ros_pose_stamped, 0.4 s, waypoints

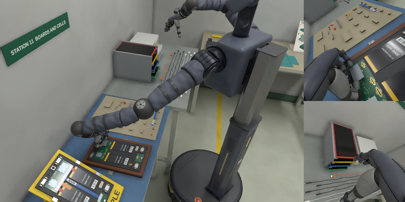R 505 -38 428, 0 0 -100, 100 0 0, 96, tips 15 -12 123, 21 106 124, 4 106 125, -13 107 122, -28 104 102. L 328 622 25, -16 -9 -98, -48 88 0, 23, tips 16 -20 107, 17 -72 108, 6 -44 63, -10 -42 56, -22 -42 51. Base. Camera -428 1020 957, 57 -55 -61, -67 -74 5
right_pose: {position: {x: 0.5054, y: -0.0376, z: 0.4279}, orientation: {x: 0.707, y: 0.707, z: 0.000, w: 0.000}}
right_gripper: {position: 0.0960}
right_thumb: {thumb_x: 0.0149, thumb_y: -0.0120, thumb_z: 0.1231}
right_index: {index_x: 0.0211, index_y: 0.1056, index_z: 0.1242}
right_middle: {middle_x: 0.0039, middle_y: 0.1063, middle_z: 0.1253}
right_ring: {ring_x: -0.0126, ring_y: 0.1067, ring_z: 0.1216}
right_little: {little_x: -0.0282, little_y: 0.1044, little_z: 0.1022}
left_pose: {position: {x: 0.3276, y: 0.6217, z: 0.0254}, orientation: {x: 0.249, y: -0.964, z: 0.025, w: 0.090}}
left_gripper: {position: 0.0229}
left_thumb: {thumb_x: 0.0164, thumb_y: -0.0205, thumb_z: 0.1067}
left_index: {index_x: 0.0165, index_y: -0.0723, index_z: 0.1078}
left_middle: {middle_x: 0.0063, middle_y: -0.0445, middle_z: 0.0631}
left_ring: {ring_x: -0.0100, ring_y: -0.0421, ring_z: 0.0560}
left_little: {little_x: -0.0219, little_y: -0.0418, little_z: 0.0506}
base: {forward: 0.0000, left: 0.0000, turn_left: 0.000}

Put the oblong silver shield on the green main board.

right_pose: {position: {x: 0.5043, y: -0.0375, z: 0.4283}, orientation: {x: 0.707, y: 0.707, z: 0.000, w: 0.000}}
left_pose: {position: {x: 0.3274, y: 0.6224, z: 0.0206}, orientation: {x: 0.249, y: -0.964, z: 0.024, w: 0.090}}
left_gripper: {position: 0.0078}
left_thumb: {thumb_x: 0.0166, thumb_y: -0.0244, thumb_z: 0.1054}
left_index: {index_x: 0.0172, index_y: -0.0679, index_z: 0.1066}
left_middle: {middle_x: 0.0063, middle_y: -0.0441, middle_z: 0.0632}
left_ring: {ring_x: -0.0105, ring_y: -0.0416, ring_z: 0.0567}
left_little: {little_x: -0.0216, little_y: -0.0419, little_z: 0.0505}
